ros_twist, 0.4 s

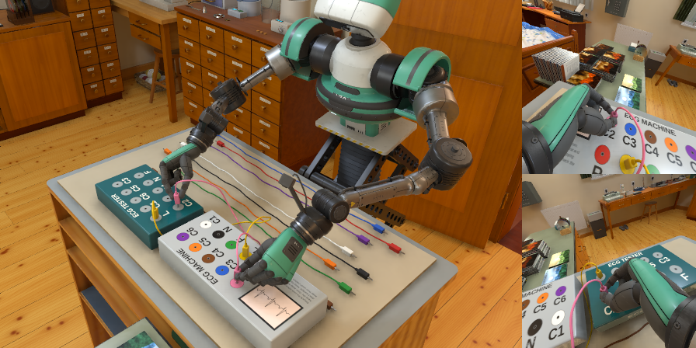R 699 -79 918, 45 57 -69, 78 -62 -1, 1, tips 18 34 124, 17 56 125, 7 45 62, -10 43 56, -22 42 51. L 770 239 926, 39 -63 -67, -85 -52 0, 0, tips 16 -37 124, 16 -59 125, 7 -45 63, -10 -42 56, -22 -41 51. Camera 1235 738 1613, -60 -58 -55, -70 71 2

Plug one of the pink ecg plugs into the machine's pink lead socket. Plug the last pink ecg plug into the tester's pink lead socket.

right_twist: {linear: {x: -0.001, y: -0.001, z: -0.009}, angular: {x: 0.00, y: 0.00, z: 0.00}}
right_gripper: {position: 0.000}
right_thumb: {thumb_x: -0.005, thumb_y: 0.000, thumb_z: 0.000}
right_index: {index_x: 0.000, index_y: 0.000, index_z: 0.000}
right_middle: {middle_x: 0.000, middle_y: 0.000, middle_z: 0.000}
right_ring: {ring_x: 0.000, ring_y: 0.000, ring_z: 0.000}
right_little: {little_x: 0.000, little_y: 0.000, little_z: 0.000}
left_twist: {linear: {x: 0.001, y: 0.000, z: -0.007}, angular: {x: 0.00, y: 0.00, z: 0.00}}
left_gripper: {position: 0.000}
left_thumb: {thumb_x: 0.000, thumb_y: 0.000, thumb_z: 0.000}
left_index: {index_x: 0.000, index_y: 0.000, index_z: 0.000}
left_middle: {middle_x: 0.000, middle_y: 0.000, middle_z: 0.000}
left_ring: {ring_x: 0.000, ring_y: 0.000, ring_z: 0.000}
left_little: {little_x: 0.000, little_y: 0.000, little_z: 0.000}
